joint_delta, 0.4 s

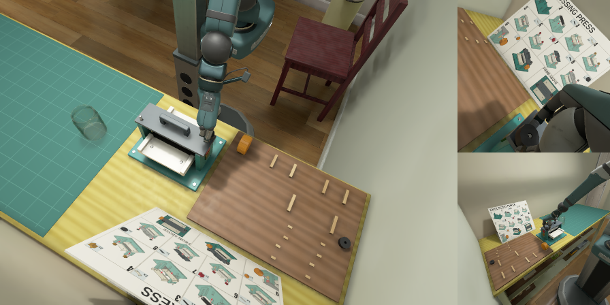R joints 75 13 127 3 0, 200 -459 152, 0 0 -100, 26 -97 0, 16, tips 15 26 124, 15 69 125, 7 45 64. Torso joints 694. Base. Camera 380 -801 790, -14 44 -89, 88 46 9

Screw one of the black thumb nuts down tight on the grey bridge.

R500499500500500507t495496500i505504500m500500504 B500500500
